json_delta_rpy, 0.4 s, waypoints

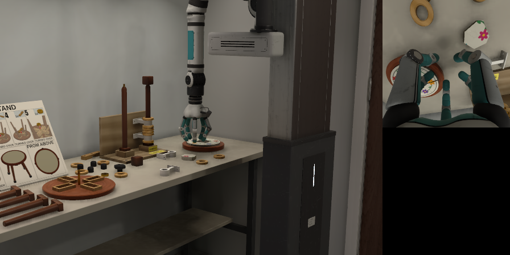R 439 -14 825, 0 0 -100, 91 41 0, 59, tips 0 -37 147, 36 -11 147, 22 30 147, -22 30 146, -35 -12 147. Camera -1083 1571 1260, 69 -70 -17, -71 -70 1

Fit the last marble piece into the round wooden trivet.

{"arm": {"position": {"x": -42.0, "y": 73.8, "z": -12.1}, "rotation": {"roll": 0.3, "pitch": -0.3, "yaw": -16.5}, "thumb": {"thumb_x": 0.0, "thumb_y": -0.2, "thumb_z": 0.1}, "index": {"index_x": 0.1, "index_y": -0.4, "index_z": 0.1}, "middle": {"middle_x": 0.0, "middle_y": 0.2, "middle_z": 0.1}, "ring": {"ring_x": -0.3, "ring_y": 0.1, "ring_z": 0.5}, "little": {"little_x": 0.1, "little_y": -0.1, "little_z": 0.1}}}
